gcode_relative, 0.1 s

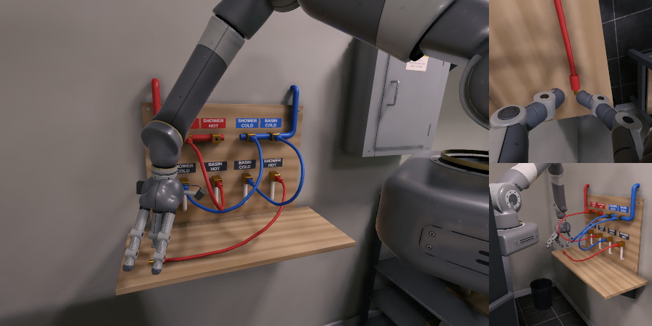R 646 150 77, 12 3 -99, -65 76 -5, 16, tips 0 -21 176, 30 124 157, 0 18 178, -30 125 157. Camera 111 442 435, 63 -73 -25, -75 -66 3

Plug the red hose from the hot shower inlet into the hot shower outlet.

G91 G1 X-1.7 Y-0.7 Z0.4 A-1.0 B0.7 C2.8 S15.8
